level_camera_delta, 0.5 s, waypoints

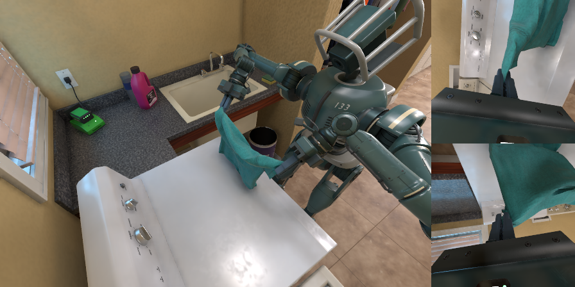R -13 499 672, -50 66 -56, 75 1 -66, 3. L 160 504 361, -73 66 -18, 59 74 32, 3. Base. Camera 1686, -5 71 70, 100 8 0

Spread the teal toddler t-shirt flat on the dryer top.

R466544481499499500502 L466544481500500500502 B500500500
